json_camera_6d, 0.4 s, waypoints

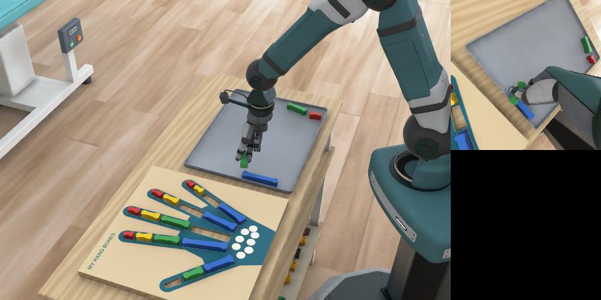R 65 24 1449, -12 99 5, 16 -3 99, 0, tips 47 47 118, 20 47 120, 5 41 64. Base. Camera 1001, 0 -77 -64
{"arm": {"position": [0.065, 0.024, 1.449], "rotation": [-0.979, -0.124, 0.159, 0.164, -0.033, 0.986], "gripper": 0.000, "thumb": [0.047, 0.047, 0.118], "index": [0.020, 0.047, 0.120], "middle": [0.005, 0.041, 0.064]}, "base": [0.000, 0.000, 0.000]}

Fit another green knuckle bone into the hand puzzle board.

{"arm": {"position": [0.011, 0.069, 1.402], "rotation": [-0.944, 0.210, -0.256, -0.264, -0.014, 0.964], "gripper": 0.000, "thumb": [0.046, 0.048, 0.118], "index": [0.020, 0.046, 0.120], "middle": [0.005, 0.040, 0.065]}, "base": [0.000, 0.000, 0.000]}
